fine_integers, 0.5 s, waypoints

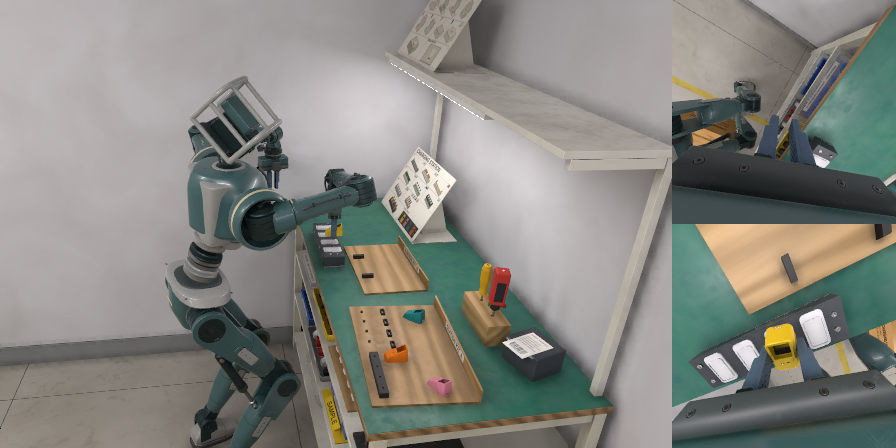R 428 23 99, 0 0 -100, -50 -87 0, 34. L 318 329 181, 0 0 -100, 100 -3 0, 16. Base. Camera -507 -1593 997, 46 78 -42, 87 -48 5
42836,2306,9883,30322,-8075,-38,3367,31831,32919,18098,22534,21857,-32,1575,0,0,0

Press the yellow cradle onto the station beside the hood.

45589,13745,9477,30944,-5363,-87,22,31860,32923,18102,22568,21883,-69,1575,2,5,2
